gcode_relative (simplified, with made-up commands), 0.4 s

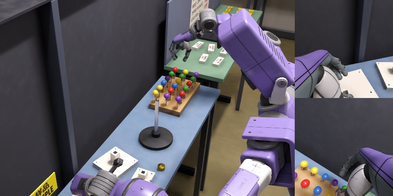R 560 -329 217, 0 0 -100, 100 0 0, 28, tips 15 25 124, 24 68 125, 6 68 125, -10 40 66. L 542 412 102, 3 -50 -87, -100 -7 0, 42, tips 15 -19 124, 24 -75 125, 6 -75 125, -10 -40 66. Camera 50 1063 980, 36 -75 -55, -90 -44 2

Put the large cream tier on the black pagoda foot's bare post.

T1 G91 G1 X0.0 Y0.0 Z0.0 A0.0 B0.0 C0.0 S28.5
T2 G91 G1 X0.2 Y-0.4 Z-37.3 A0.0 B0.0 C0.0 S36.4
T2 M100 (thumb) -0.1 -5.5 -0.3
T2 M100 (index) 0.3 2.6 0.3
T2 M100 (middle) 0.0 2.2 -0.5
